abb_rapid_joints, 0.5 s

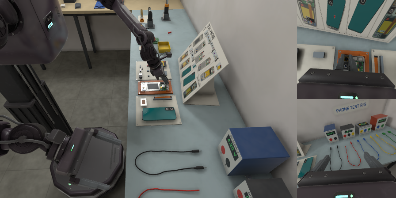R joints 1 102 -93 139 74 -22 -117, 322 -385 222, 88 -15 -46, -20 -98 -7, 110. L joints 55 41 -91 87 -32 -40 -68, 556 174 26, 50 0 -87, -1 -100 0, 13. Torso joints 816. Base. Camera 412 -585 681, 4 69 -73, 100 -5 0
T_ROB_R: MoveAbsJ [1.5,102.0,-92.7,139.3,73.5,-21.9,-117.2], vmax, fine, tool0;
T_ROB_R: g_MoveTo 110.0;
T_ROB_L: MoveAbsJ [54.9,41.5,-91.3,86.7,-31.8,-39.9,-67.7], vmax, fine, tool0;
T_ROB_L: g_MoveTo 13.1;
Set_torso [816.2];
Set_base [0.0,0.0,0.0];

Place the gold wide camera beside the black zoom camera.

T_ROB_L: MoveAbsJ [54.9,41.6,-91.2,86.8,-31.9,-39.8,-67.7], vmax, fine, tool0;
T_ROB_L: g_MoveTo 17.1;
